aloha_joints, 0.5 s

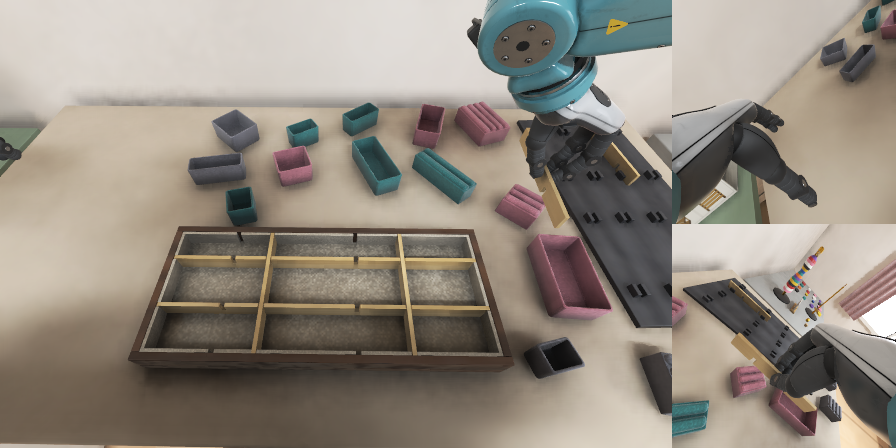R joints 138 32 -123 109 -85 108 -25, 499 -275 109, 1 -9 -100, 1 -100 9, 0, tips 16 38 124, 21 53 125, 4 52 125. L joints 15 71 29 125 72 -91 24, 456 427 125, 0 0 -100, -100 0 0, 96, tips 15 12 123, 21 -106 124, 4 -106 125. Torso joints 172. Base. Head 0 54. Camera 203 0 393, 59 0 -81, 0 -100 0
[0.266, 1.239, 0.508, 2.175, 1.265, -1.593, 0.417, 1.00, 0.015, 0.012, 0.123, 0.021, -0.106, 0.124, 0.004, -0.106, 0.125, 2.414, 0.559, -2.151, 1.908, -1.482, 1.878, -0.435, 0.00, 0.016, 0.038, 0.124, 0.021, 0.053, 0.125, 0.004, 0.052, 0.125, 0.172, 0.000, 0.000, 0.000, 0.000, 0.941]

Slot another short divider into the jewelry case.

[0.265, 1.237, 0.508, 2.175, 1.263, -1.592, 0.416, 1.00, 0.015, 0.012, 0.123, 0.021, -0.106, 0.124, 0.004, -0.106, 0.125, 2.353, 0.277, -1.969, 1.948, -1.218, 1.919, -0.077, 0.00, 0.016, 0.055, 0.118, 0.020, 0.042, 0.120, 0.005, 0.045, 0.121, 0.172, 0.000, 0.000, 0.000, 0.001, 0.941]
